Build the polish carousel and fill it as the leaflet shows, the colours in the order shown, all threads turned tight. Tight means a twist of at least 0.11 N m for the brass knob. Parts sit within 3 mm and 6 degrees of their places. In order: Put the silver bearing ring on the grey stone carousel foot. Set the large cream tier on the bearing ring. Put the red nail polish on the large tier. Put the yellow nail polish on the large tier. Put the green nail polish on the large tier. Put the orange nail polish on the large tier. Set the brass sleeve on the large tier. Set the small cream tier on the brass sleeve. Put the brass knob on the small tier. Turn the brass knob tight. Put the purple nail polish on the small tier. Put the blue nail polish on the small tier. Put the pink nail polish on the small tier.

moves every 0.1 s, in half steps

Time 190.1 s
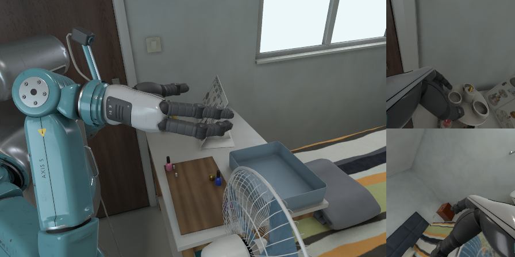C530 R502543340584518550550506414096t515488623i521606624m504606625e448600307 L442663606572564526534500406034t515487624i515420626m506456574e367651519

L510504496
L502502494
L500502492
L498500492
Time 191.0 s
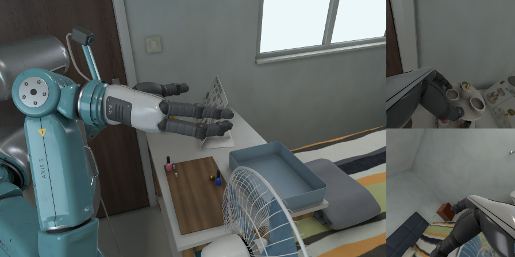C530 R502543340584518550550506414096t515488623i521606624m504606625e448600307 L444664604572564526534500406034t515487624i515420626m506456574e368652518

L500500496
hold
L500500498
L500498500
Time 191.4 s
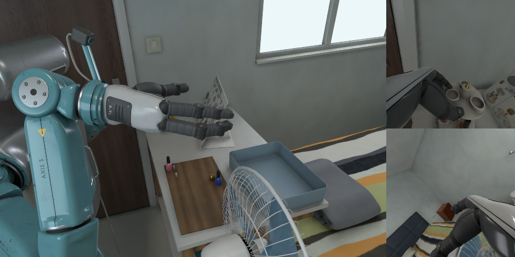C530 R502543340585518550550506414096t515488623i521606624m504606625e448600307 L444664603572564526534500406034t515487624i515420626m506456574e367653517

L500496500
L498488500
L494480498
L488472494
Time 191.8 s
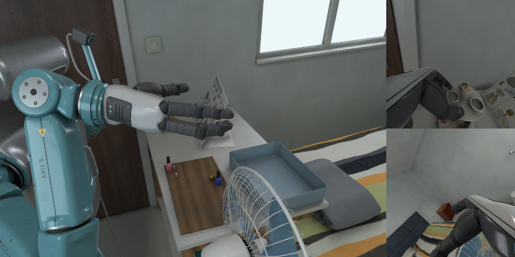C530 R502543340585518550550506414096t515488623i521606624m504606625e448600307 L443661603572564526534500406034t515487624i515420626m506456574e367652518

L484468488e480490504
L478466476
L477468468
L479476470
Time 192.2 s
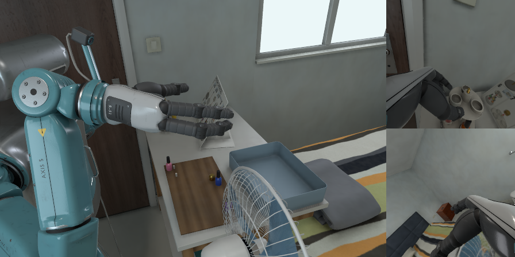C530 R502543340585518550550506414096t515488623i521606624m504606625e448600307 L439655599572564526534500406034t515487624i515420626m506456574e362651517

L484484478
L492492488
hold
hold
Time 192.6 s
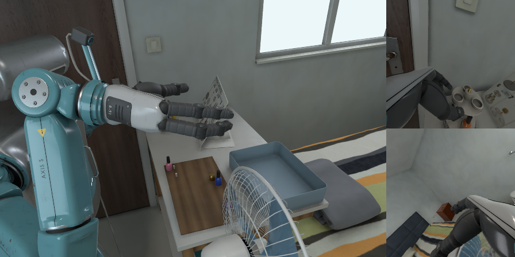C530 R502543340585518550550506414096t515488623i521606624m504606625e448600307 L437652596572564526534500406034t515487624i515420626m506456574e360652515

hold
Lt500501500i500498500m500500501
Lt500506501i502492501m499499512
Lt500515501i504485501m498487534
Lt500521499i506479499m499457546
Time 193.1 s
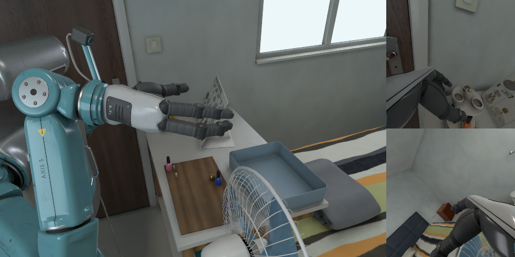C530 R502543340585518550550506414096t515488623i521606624m504606625e448600307 L437652596572564526534500406054t515498626i518407627m505450601e360652515

Lt500518497i506486498m501443535
Lt500511498i505491498m502458514
Lm502476501
hold
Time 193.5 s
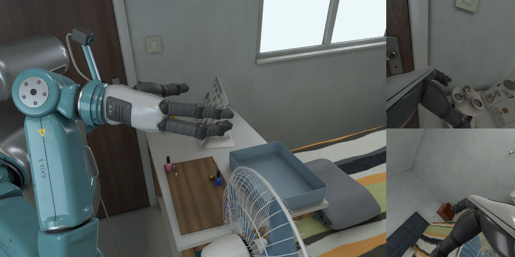C530 R502543340585518550550506414096t515488623i521606624m504606625e448600307 L437652596572564526534500406096t515512623i524395625m506397625e360652515

hold
Lm500498500
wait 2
L508504488500504502500t500490501i500506501m500507500
L518508474500508506500t500485501i500511501m500512500
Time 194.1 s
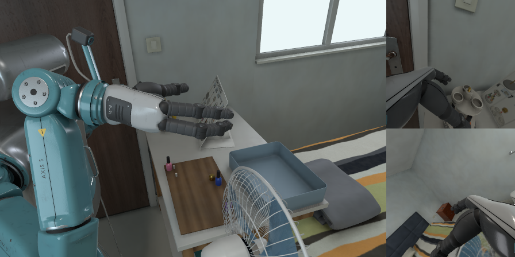C530 R502543340585518550550506414096t515488623i521606624m504606625e448600307 L437653595572565525533500405096t515510624i524397625m507395625e360652515

L533514451502512512500t500485500i500512500m500513500
L547516431504518516500t500488500i500511500m500513500e498500498
L555520419504522520500t500487500i500511500m500512500
L559522413504524522500t500486500i500512500m500512500
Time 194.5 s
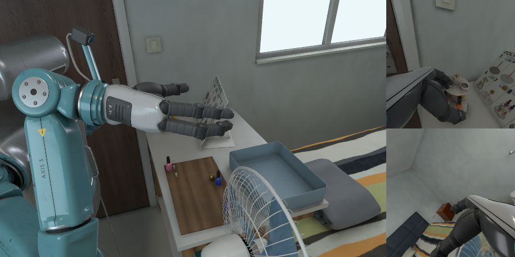C530 R502543340585518550550506414096t515488623i521606624m504606625e448600307 L446656581567572518521505402064t515491624i524413626m507413625e360652514

L562524411504524522500t500494500i500511500m500512500
L562524411504524522500t500497500i500505500m500505500e522498514
L562524411502524522500t500498500i500505500m500505500e528494520
L560524411502524522500i500504500e538496521
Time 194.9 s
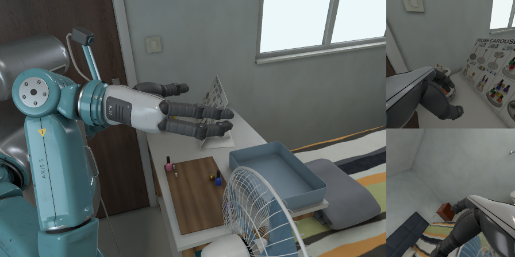C530 R502543340585518550550506414096t515488623i521606624m504606625e448600307 L459662562557582510503510401046t515484624i524423626m507423625e365652517

L560522411504524522500t500500501i500501500m500501500e546498519
L562524409504524522500t500495500i500503500m500503500e556498517
L562522409504524522500t500499500i500501500m500501500e564498513
L562524411502524522500t500494499i500504500m500503500e570502507
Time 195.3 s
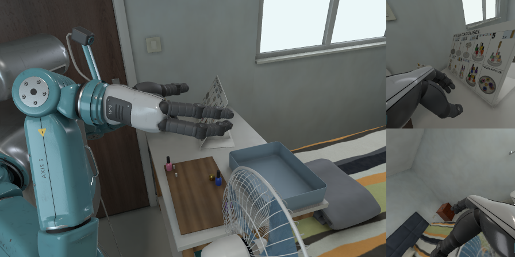C530 R502543340585518550550506414096t515488623i521606624m504606625e448600307 L471667543544590504484512402039t515480624i524426626m506426625e377652520

L562524411502524522500t500501500i500499500m500499500e576504499
L562524411502524522500t500501500i500499500e582506491
L562524409502524522500
L562524407504524522500
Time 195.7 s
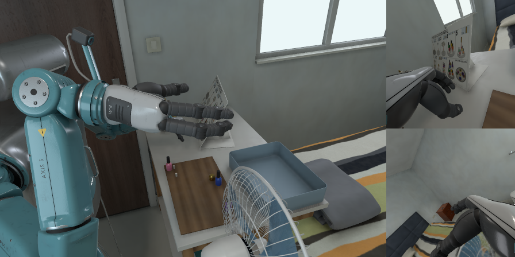C530 R502543340585518550550506414096t515488623i521606624m504606625e448600307 L483673524529596500466510406040t515480624i524426626m507426625e394653518

L564524409504524522500
L562524409502524522500
L562526409502524522500
L560524411504524520500
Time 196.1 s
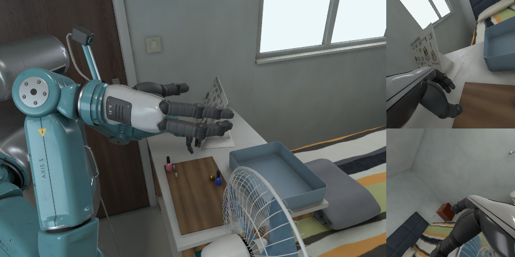C530 R502543340585518550550506414096t515488623i521606624m504606625e448600307 L496678504512599499449505414040t515481624i524426626m507425625e412654509

L553520421502520516500
L543516437502516514500
L529512458502512510500
L514506476
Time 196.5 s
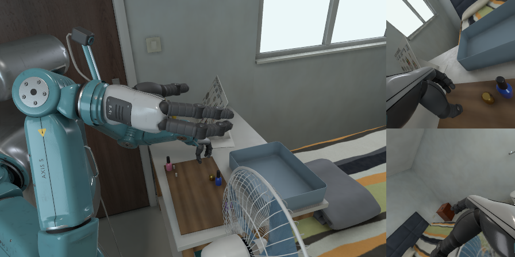C530 R502543339585518550550506414096t515488623i521606624m504606625e448600307 L505682491501600500439501421040t515481624i524426626m507425625e424653499

L506502488498504502500
L504502496
hold
L500500500
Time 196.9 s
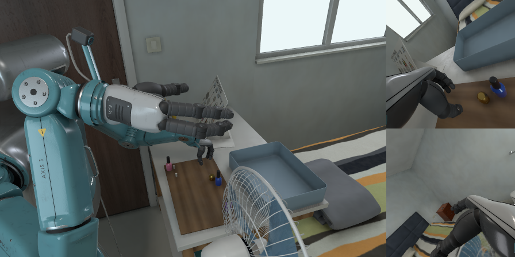C530 R502543340584518550550506414096t515488623i521606624m504606625e448600307 L506682489500600499437500422040t515481624i524426626m507425625e425653498

hold
hold
hold
L504510492
L508522482e506500490
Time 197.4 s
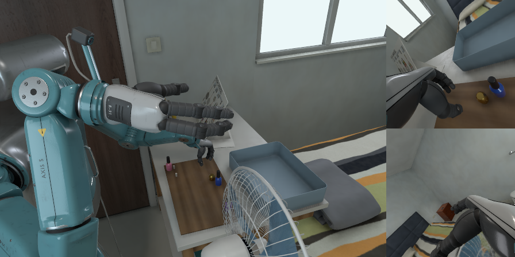C530 R502543340584518550550506414096t515488623i521606624m504606625e448600307 L506683489500600499438500422040t515481624i524426626m507425625e425653498

L513534470502500500500e508502480
L517544462e511504470
L517544464
L517538470
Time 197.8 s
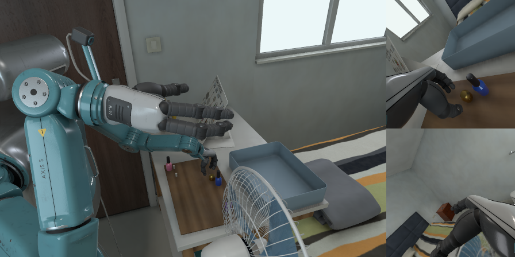C530 R502543339585518550550506414096t515488623i521606624m504606625e448600307 L509692481500600500438500422040t515481624i524426626m507425625e427653492

L514530478
L512522486t500497500i500503500m500503500
L510518490t500495500i500506500m500505500
L510514492
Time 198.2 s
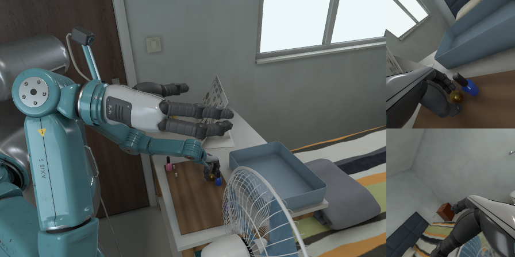C530 R502543340585518550550506414096t515488623i521606624m504606625e448600307 L512697478500600500438500422033t515477624i524430626m507429625e429653488

L506508494t500496500i500506500m500505500
Lt500496500i500506500m500505500
L500502500500498500500t500496500i500506500m500505500
Lt500496500i500506500m500505500
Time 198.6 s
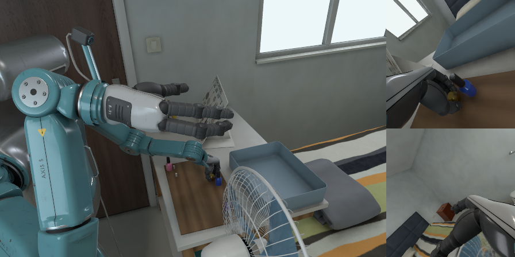C530 R502543340585518550550506414096t515488623i521606624m504606625e448600307 L513698478500600500438500422024t515474624i524436626m507434625e429653487

Lt499500500i500502500m500501500
Lt500495499i499503499m500502499
Lt501489497i499505498m500504498
Lt502486497i499506498m500505498
Lt501487497i499506498
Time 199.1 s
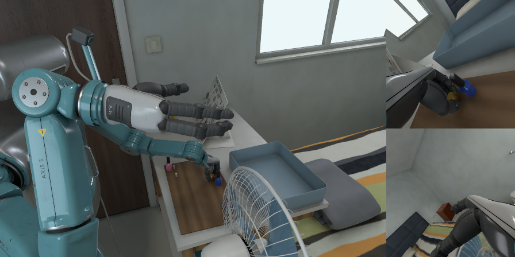C530 R502543340585518550550506414096t515488623i521606624m504606625e448600307 L513698478500600500438500421021t515472624i524437626m507435625e429653487

L498492502t501487497i499507498m499506498
L498478506
L492462524500496500500
L477452550500488500500
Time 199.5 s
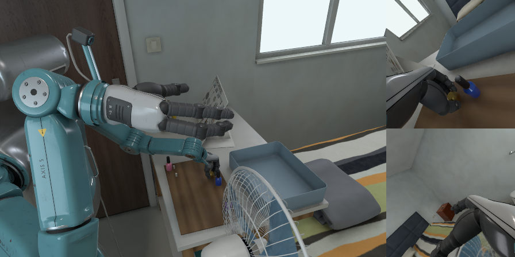C530 R502543339584518550550506414096t515488623i521606624m504606625e448600307 L512694480500600500439500421021t515472624i524437626m506436625e429653489

L465452575500482500500
L458456591500482500500
L456462597500482500500e469494561
L456464599500480500500e469490561
